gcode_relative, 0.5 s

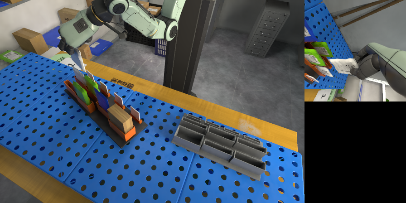R 553 -372 385, -31 -64 -71, 91 -42 -2, 8, tips 20 43 148, 31 70 150, 8 70 150, -14 52 67. Camera 1048 94 774, -62 -18 -76, -29 96 1

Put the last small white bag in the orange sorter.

G91 G1 X0.4 Y-86.7 Z-68.5 A6.9 B-3.9 C-2.3 S0.0
